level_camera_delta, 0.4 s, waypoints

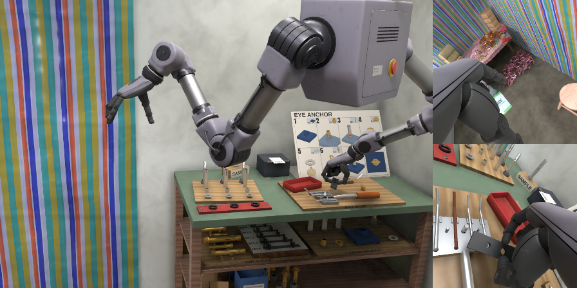R 479 647 1718, -3 100 1, -87 -3 50, 9, tips 15 28 109, 22 59 109, 5 45 63, -12 42 56, -28 40 51. L -243 322 1350, -4 100 3, 100 4 7, 96, tips 15 12 123, 26 -105 124, 5 -106 125, -16 -106 122, -40 -102 103. Base. Camera 704, 1 28 96, 100 -3 0

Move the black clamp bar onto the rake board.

R533514537501533500491t503512494i499492497m500500500r500500500l500500500 L500500500 B500500500
